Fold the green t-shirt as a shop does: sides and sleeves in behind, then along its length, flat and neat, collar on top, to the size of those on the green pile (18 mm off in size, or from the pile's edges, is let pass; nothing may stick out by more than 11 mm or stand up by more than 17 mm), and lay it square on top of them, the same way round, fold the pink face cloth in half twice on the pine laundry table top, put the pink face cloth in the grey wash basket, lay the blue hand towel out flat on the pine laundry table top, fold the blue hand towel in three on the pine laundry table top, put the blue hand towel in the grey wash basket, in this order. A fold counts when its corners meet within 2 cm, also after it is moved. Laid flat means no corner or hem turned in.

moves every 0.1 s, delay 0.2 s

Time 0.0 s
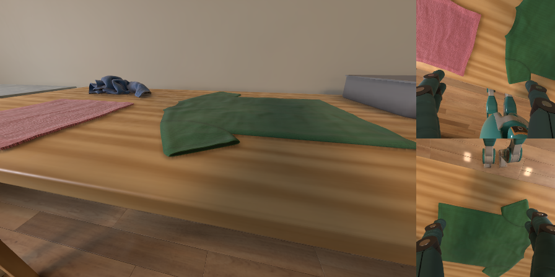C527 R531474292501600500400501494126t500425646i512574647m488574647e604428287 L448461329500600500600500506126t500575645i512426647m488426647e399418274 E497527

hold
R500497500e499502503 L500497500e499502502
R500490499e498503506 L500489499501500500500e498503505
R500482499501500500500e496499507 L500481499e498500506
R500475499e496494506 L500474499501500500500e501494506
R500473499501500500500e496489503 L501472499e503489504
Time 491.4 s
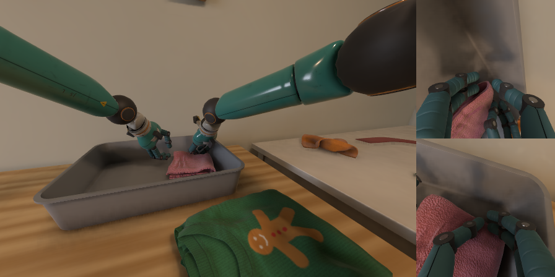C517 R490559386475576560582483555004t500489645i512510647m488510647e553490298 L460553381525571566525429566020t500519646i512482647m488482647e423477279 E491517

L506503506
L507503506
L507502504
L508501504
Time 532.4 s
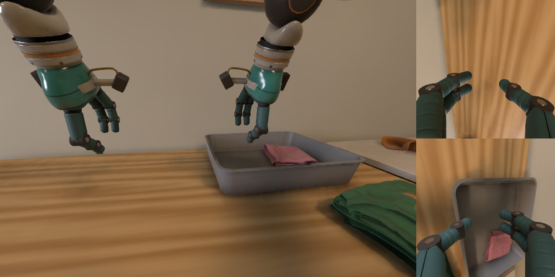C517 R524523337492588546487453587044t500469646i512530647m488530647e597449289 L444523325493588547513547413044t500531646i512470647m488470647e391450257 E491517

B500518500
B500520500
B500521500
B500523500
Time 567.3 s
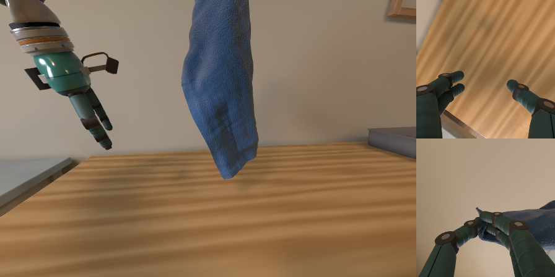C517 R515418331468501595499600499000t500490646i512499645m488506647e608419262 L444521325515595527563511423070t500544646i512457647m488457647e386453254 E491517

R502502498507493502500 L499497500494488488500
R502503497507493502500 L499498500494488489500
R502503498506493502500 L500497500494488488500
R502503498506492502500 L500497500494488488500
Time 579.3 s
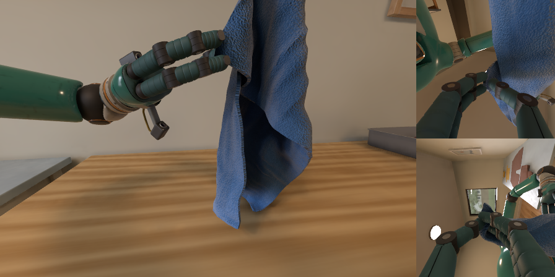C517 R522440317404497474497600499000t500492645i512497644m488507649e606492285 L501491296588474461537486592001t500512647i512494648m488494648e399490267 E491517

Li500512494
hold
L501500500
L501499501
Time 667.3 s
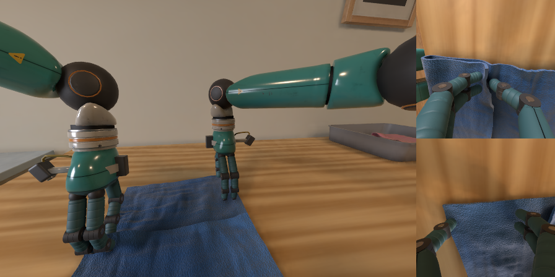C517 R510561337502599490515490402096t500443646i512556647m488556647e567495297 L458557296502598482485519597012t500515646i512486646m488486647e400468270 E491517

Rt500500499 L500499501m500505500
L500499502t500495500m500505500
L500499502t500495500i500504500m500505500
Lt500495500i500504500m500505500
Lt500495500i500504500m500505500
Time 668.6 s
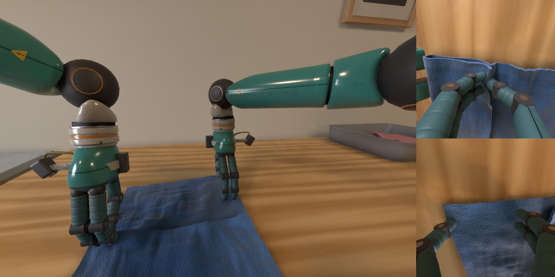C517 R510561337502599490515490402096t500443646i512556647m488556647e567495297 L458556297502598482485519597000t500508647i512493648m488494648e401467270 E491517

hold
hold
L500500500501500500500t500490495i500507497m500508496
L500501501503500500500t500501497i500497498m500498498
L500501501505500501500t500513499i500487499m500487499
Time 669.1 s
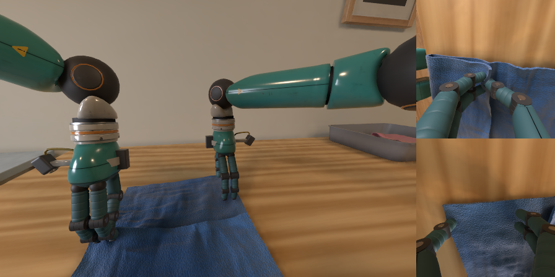C517 R510561337502599490515490402096t500443646i512556647m488556647e567495297 L458555298502598482485518597000t500506647i512493648m488494648e400467270 E491517

L500501501506500501500t500518499i500484499m500483499
L500500500506500501500t500518500i500485501m500482500e498493498
L499500500506500501500t500509500i500492500m500490500
L499501501505500501500m500496500
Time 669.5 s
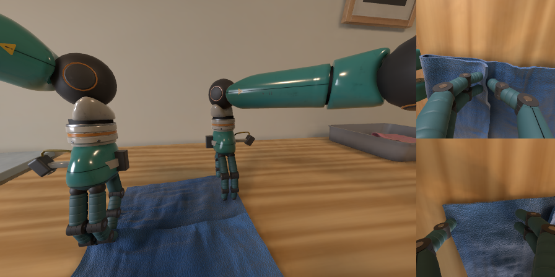C517 R510561337502599490515490402096t500443646i512556647m488556647e567495297 L458555298501600490485510598024t500521646i512480646m488480647e400465269 E491517

L500501501504500500500
Lm500501500
hold
Rt500500499
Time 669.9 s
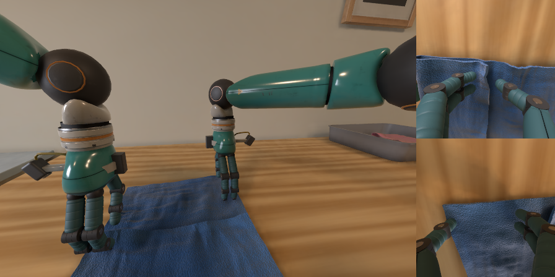C517 R510561337502599490515490402096t500443646i512556647m488556647e567495297 L458556299500600496485504599031t500525646i512477646m488476647e399464268 E491517

hold
Lt500504500i500496500m500496500
L500499501t500512500i500487500m500487500
L500498503t500520500i500479500m500479500
L499497506t500526500i500474500m500474500
L499497508499500500500t500523500i500477500m500477500
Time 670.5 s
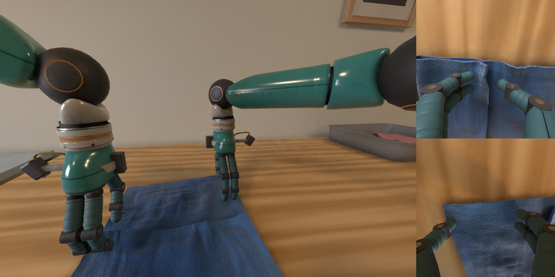C517 R510561337502599490515490402096t500443645i512556647m488556647e567495297 L458555299501600496485504599058t500538646i512463647m488463647e399464268 E491517

Rt500500501 L499496510
L499496511498500500500
L498497512
L498498512499500500500
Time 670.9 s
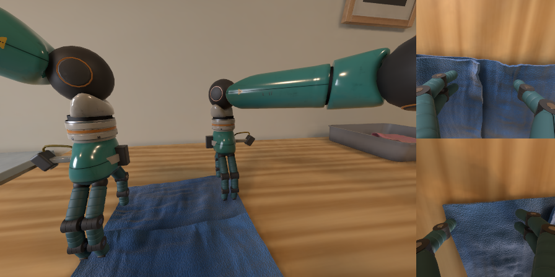C517 R510561337502599490515490402096t500443646i512556647m488556647e567495297 L457553304501600494485506599095t500557646i512445647m488445647e400464269 E491517

L498499512499500500500
L498500512
L498501513499500499500
L498501513
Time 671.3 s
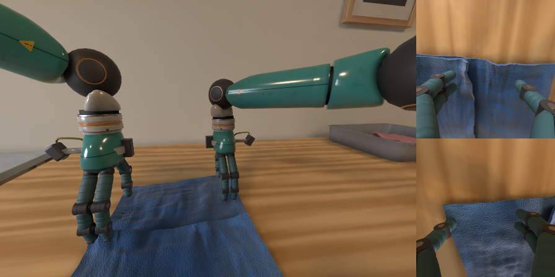C517 R510561337502599490515490402096t500443646i512556647m488556647e567495297 L456553309501600492485508599095t500557646i512444647m488445647e402465270 E491517

L499502512
L499502512
L498503512499500500500
L498503513
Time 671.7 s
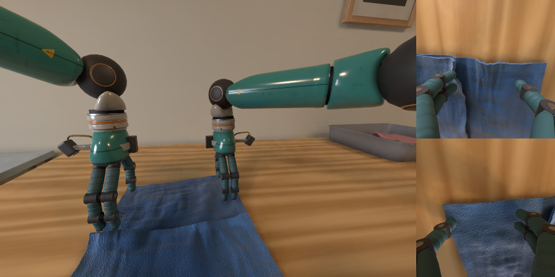C517 R510561337502599490515490402096t500443646i512556647m488556647e567495297 L455554314502600492485508599095t500557646i512444647m488444647e404467272 E491517

L498504513
L498504513
L499504511499500500500
L499504509
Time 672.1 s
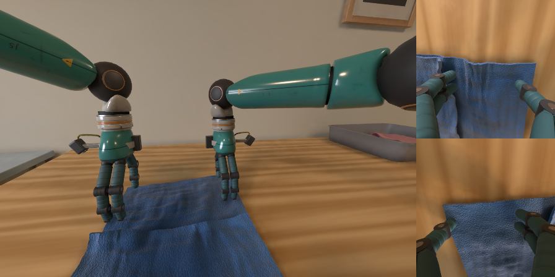C517 R510561337502599490515490402096t500443646i512556647m488556647e567495297 L454556320502600490485510598095t500557646i512444647m488444647e407469274 E491517

L499504507
L499504505
L500505503
L500507500
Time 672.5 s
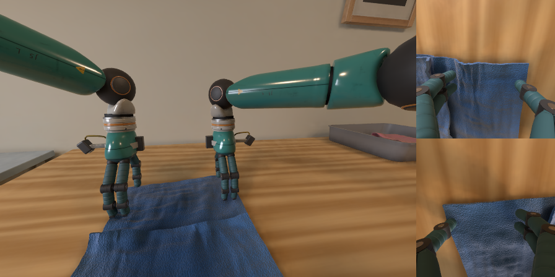C517 R510561337502599490515490402096t500443646i512556647m488556647e567495297 L454557323502599489485511598095t500557646i512444647m488444647e409471275 E491517

L500508500
L500507500
Rt500500499 L500504500
hold
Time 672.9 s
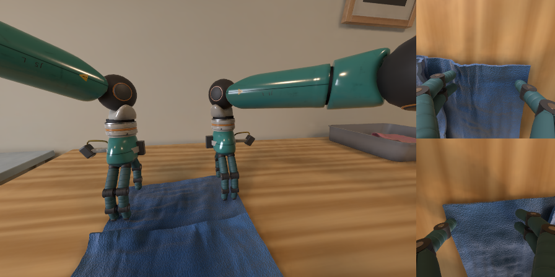C517 R510561337502599490515490402096t500443646i512556647m488556647e567495297 L454560323502599490485510598095t500557646i512444647m488444647e410473275 E491517

hold
L500501502
L499501503
L499501505t500500499
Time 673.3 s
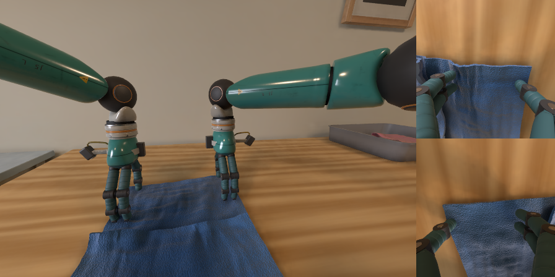C517 R510562337502599490515490402096t500443645i512556647m488556647e567495297 L454560323502599490485510598095t500557646i512444647m488444647e410473275 E491517

Rt500500501 L499501507
L499501507t500501499
L498501507
L498500508t500502500
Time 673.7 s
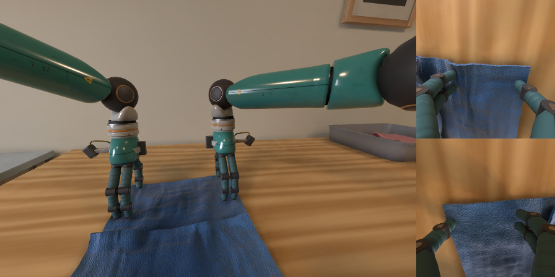C517 R510562337502599490515490402096t500443645i512556647m488556647e567495297 L453560326502599490485510598094t500556645i512444647m488444647e412474276 E491517

L499500508
L499501507
L499501507
L499500506
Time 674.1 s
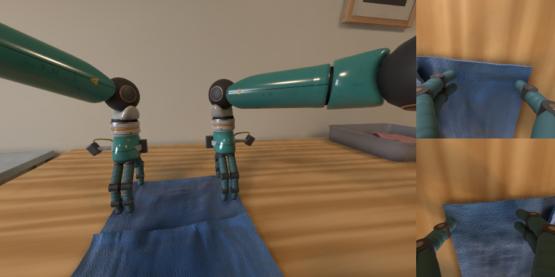C517 R510561337502599490515490402096t500443646i512556647m488556647e567495297 L453560329502599490485510598095t500557645i512444647m488444647e414475277 E491517

L499500504t500502501
hold
L500501501
Lt500501500
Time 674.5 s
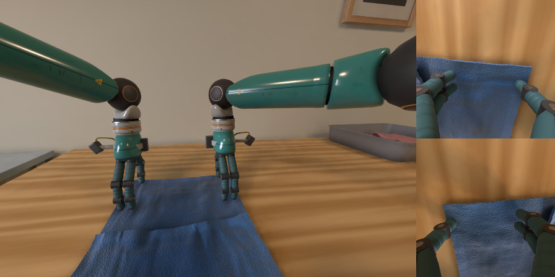C517 R510561338502599490515490402096t500443646i512556647m488556647e567495297 L453560331502599490485510598096t500557646i512444647m488444647e415476277 E491517

hold
Rt500504500i500497500m500497500
R500498499t500512500i500489500m500489500
R500495498
R500492497t500509500i500489500m500489500
R501490495t500505500i500489500m500489500
R502490491t500503500i500489500m500488500
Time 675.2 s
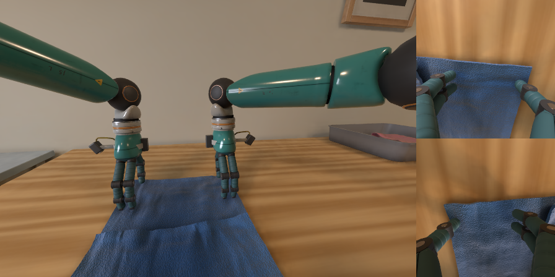C517 R510559337502599490515490402075t500454646i512546647m488546647e568494297 L453560331502599490485510598096t500557646i512444647m488444647e415476277 E491517

R501491487t500505500i500488500m500488500
R502493485t500507500i500488500m500488500
R502494483t500511500i500488500m500488500
R502495482t500512500i500488500m500489500 Lt500501499
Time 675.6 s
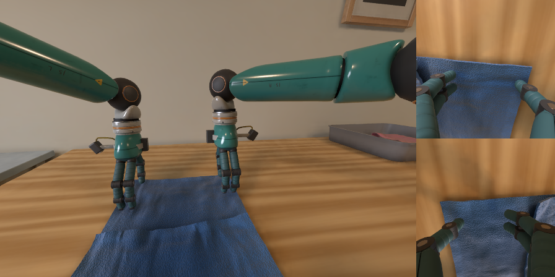C517 R510556332502599490515490402060t500458646i512535647m488534647e573493297 L453560331502599490485510598096t500557646i512444647m488444647e415476277 E491517

R503496481t500512500i500494500m500494500
R503498482t500512500i500495500m500495500
R503500482t500504499i500496499m500496499
R502500483t500503500i500498500m500498500 Lt500501500
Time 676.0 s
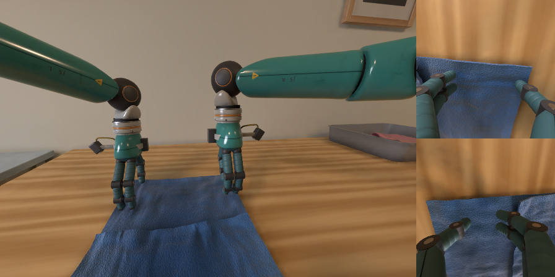C517 R512554324502600490515490402035t500471646i512523647m488523647e578493296 L453560331502599490485510598096t500557645i512444647m488444647e415476277 E491517

R502500483t500503499i500497499m500498499
R502501483t500507499i500495499m500496499
R503502483t500501500i500499500m500499500
R503503485t500501500i500501500m500501500 Lt500501501
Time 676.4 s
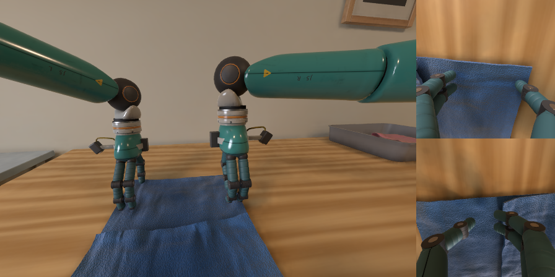C517 R513554316502599490515490402027t500476645i512520647m488520646e582494295 L453560331502599490485510598096t500557645i512444647m488444647e415476277 E491517

R502503487
R501503490
R501502493i500501500
hold
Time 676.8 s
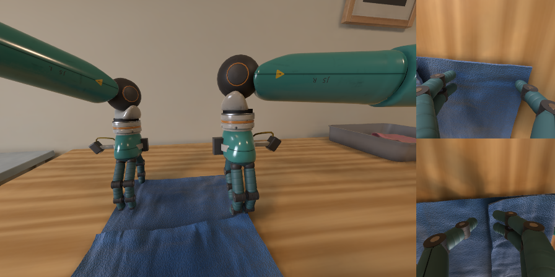C517 R514555310502599490515490402025t500478645i512520646m488520646e585495294 L453560331502599490485510598096t500557646i512444647m488444647e415476277 E491517

R500500499
hold
Lt500501500
Rt500497500i500503500m500503500 Lt500496500i500504500m500503500
R499500503 L500499500t500488500i500512500m500511500
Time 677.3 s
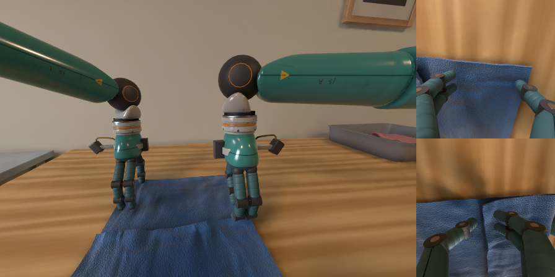C517 R514555309502599490515490402025t500478645i512521646m488521646e585496294 L453560331502599490485510598096t500557646i512444647m488444647e415476277 E491517

R499500507 L500497500i500512500
R498499511 L500494500t500490500i500512500m500511500
R497499514501500500500 L500492500i500512500m500511500
R497499517 L500493500t500497500i500512500m500512500
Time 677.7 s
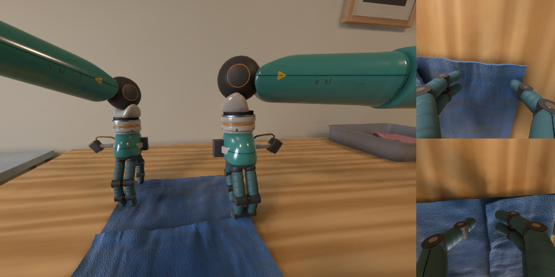C517 R514555311502599490515490402031t500475645i512523646m488523646e584495294 L453559331502599490485510598074t500546646i512456647m488455647e415475277 E491517

R497500519501500500500 L500495500t500496500i500512500m500512500
R497500521502500500500 L500497502t500493500i500512500m500512500
R497500521 L500499504501500500500t500489500i500510500m500512500
R497500521501500501500 L500500506t500488500i500505500m500506500
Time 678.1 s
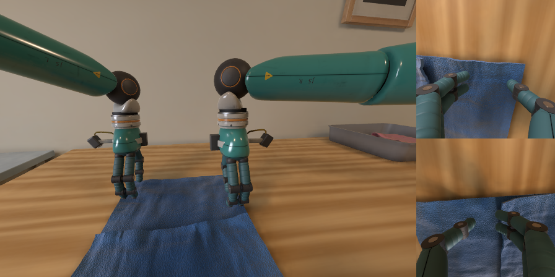C517 R512555320502600492515491402031t500475645i512524646m488523646e580494295 L452557331502599490485511598056t500542646i512469647m488468647e415474277 E491517

R497500521502500501500 L499500507501500501500t500488500i500504500m500505500
R496500521 L499500509t500498499m500503499
R496500521 L498500511501500500500t500496499i500506499m500506499
R497501521 L499500512i500501500m500501500
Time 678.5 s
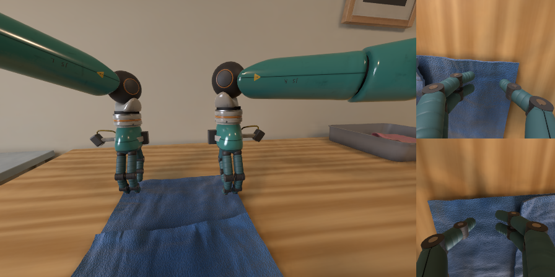C517 R510555330501600493515493401031t500475645i512524646m488523646e575493297 L452557335501600491485509598037t500530646i512476647m488476647e417475278 E491517

R497502521 L499501512501500500500t500493499i500502499m500503499
R497503521 L499501512502500500500t500498500i500498500m500498500
R497504520 L499500512t500499500i500501500m500500499
R497505521 L498500512t500500501i500498501m500498501
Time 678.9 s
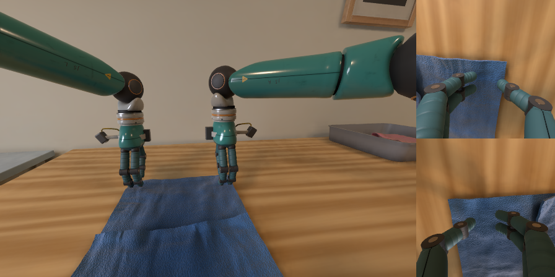C517 R509556338501600493515493401031t500475645i512524646m488523646e569492298 L451557339501600493485507599030t500526645i512478646m488478646e421476279 E491517

R497506521 L499501510501500501500
R497506518 L499502508
R497504515 L499503506t500499500
R498503511 L499503504
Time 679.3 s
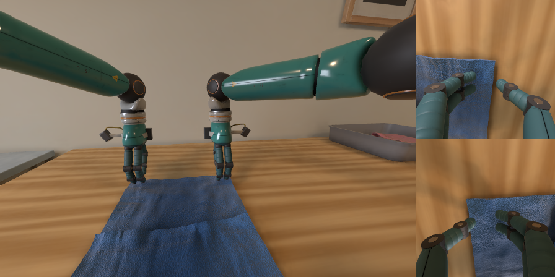C517 R508558348501600493515493401031t500475645i512524646m488523646e560491298 L451557344501600494485506599032t500526646i512476647m488476647e425478280 E491517

R499502507 L500503503
R500501504
hold
hold
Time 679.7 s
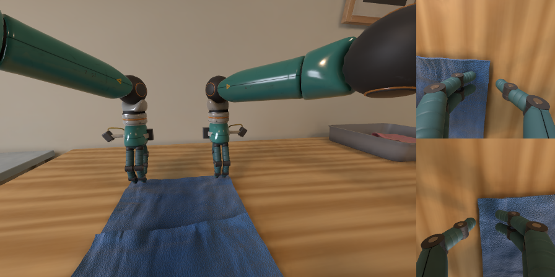C517 R507559351501600494515494401031t500475645i512524646m488523646e555491298 L451558345501600494485506599032t500525646i512476647m488476647e428480281 E491517

hold
R500503499 L500502499
R500505499 L500504497
R500506499 L499506496
R501506499 L499506495
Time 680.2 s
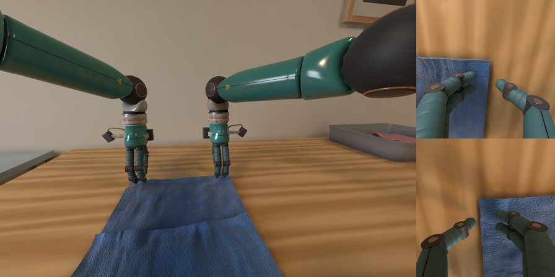C517 R507560351501600494515494401031t500475645i512524646m488523646e555491298 L451559345500600494485506599032t500525646i512476647m488476647e427480280 E491517

R501507498 L499506495
R501506498 L500505496
L500503498
hold
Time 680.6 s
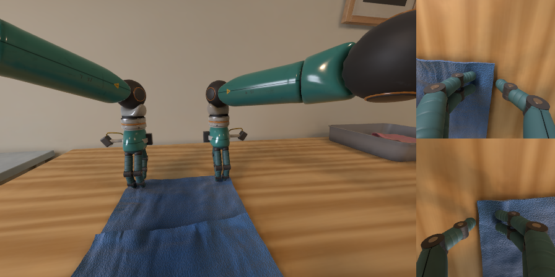C517 R508562350501600494515494401031t500475645i512524646m488523646e556493298 L450561343500600494485506599032t500525646i512476647m488476647e425480280 E491517

hold
R500501500 L500501500
hold
R500501500 L500501500
hold
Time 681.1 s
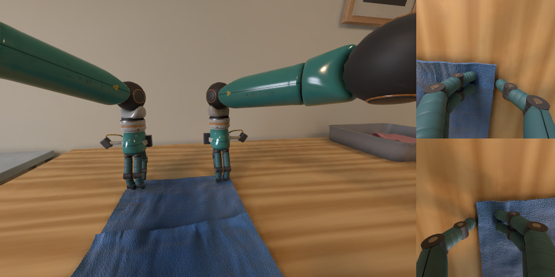C517 R508563350501600494515494401031t500475645i512523646m488523646e556493298 L450562343500600494485506599032t500525646i512476647m488476647e425481280 E491517

Ri500501500
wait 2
R500501500
R500502500 Li500499499m500499499
Rm500501501
Ri500501501
hold
Rt500500501 Li500500501m500500501
hold
L500501501
Rt500499500 L500502501
Rt500499500m500502500
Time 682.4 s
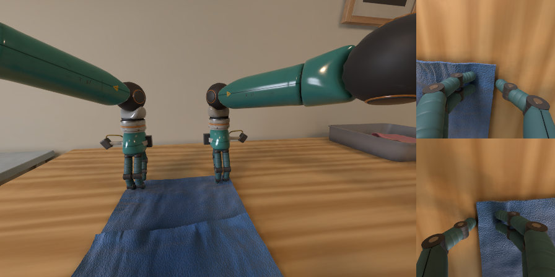C517 R508563350501600494515494401031t500475646i512524647m488524647e555493298 L450562343500600494485506599032t500525646i512476647m488476647e425481280 E491517

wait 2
R500502499t500505500i500495500m500495500 L500502499t500495500i500505500m500506500
R500502498m500495500 L501502498
R500502497t500505500i500494500m500495500 L501502497i500505500
R500501498499500500500t500505500i500494500m500495500 L500502498499500500500t500495500i500505500m500506500
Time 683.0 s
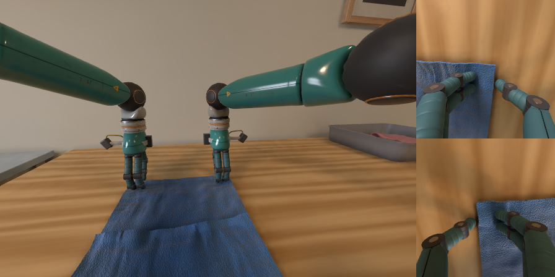C517 R508563350501600494515494401029t500477646i512522647m488523647e556493298 L450562342501600494485506599029t500523645i512477647m488477647e425481280 E491517

R501501498t500505500i500495500m500495500 L500501498t500495500i500505500m500505500
R501502498t500505500i500494500m500495500 L500501497i500505500m500505500
R501502497t500506500i500494500m500495500 Lt500495500i500505500m500506500
R501502497499500500500t500506500i500494500m500495500 L500501498499500499500t500495500i500505500m500505500
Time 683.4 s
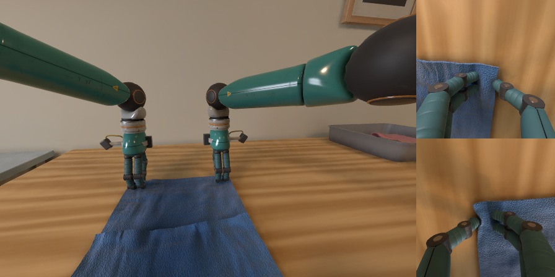C517 R508563348501600493515493401018t500482646i512517647m488517647e557493298 L451562341501600493485507599017t500517645i512483647m488483647e424480280 E491517

R501501498t500506500i500494500m500495500 L500502498t500495500i500505500m500505500
R500501498t500506500i500494500m500495500 L500502498t500495500i500505500m500505500
R501502498t500506500i500494500m500495500 L500501497t500495500i500505500m500505500
R501502498499500500500t500506500i500494500m500495500 Lt500495500i500505500m500505500
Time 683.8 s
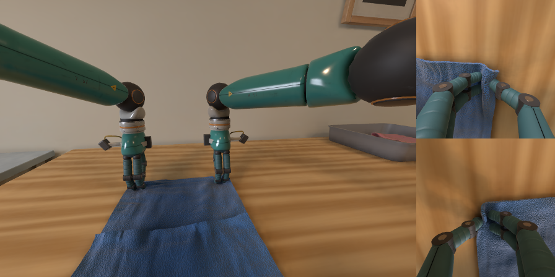C517 R508563347501600492515492402005t500488646i512510647m488512647e558494298 L451562340502600492485508598005t500511645i512489647m488489647e423480279 E491517

Rt500507499i500493499m500495500 L500502499499500500500t500494500i500505500m500505500
Ri500493499m500494500 Lt500494500i500506500m500506500
Rt500503499i500497499m500494500 Lt500498499i500506499m500507499
Rt500502498m500493499 Li500508499m500503499
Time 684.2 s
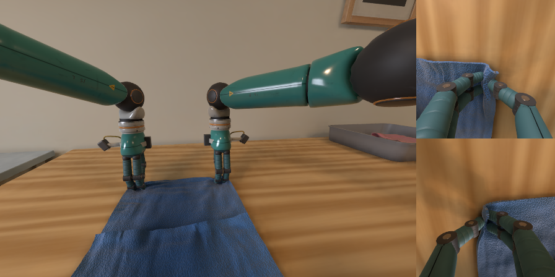C517 R508563346501600491515491402000t500491647i512508648m488508647e558494298 L451562339502600491485509598001t500510647i512491647m488492647e422480279 E491517

Rt500506497i500495498m500497498 Lt500492497i500505498m500506498
Rt500511496i500492497m500495497 Lt500487495i500507496m500508496
Rt500514494i500490496m500493496 Lt500484493i500509495m500510495
Rt500515494i500489495m500491496
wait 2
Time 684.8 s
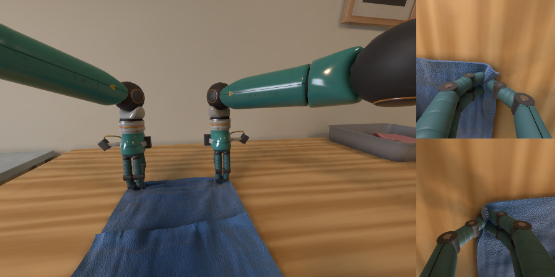C517 R508563346501600491515491402000t500492647i512507648m488505647e558494298 L451562339502600491485509598000t500509647i512493647m488493647e422480280 E491517

R501500500 L499500501
R501497501t500513494 L499497502
R500494501 L500494502
R500490500 L500490501t500486494
R501486497 L500487498
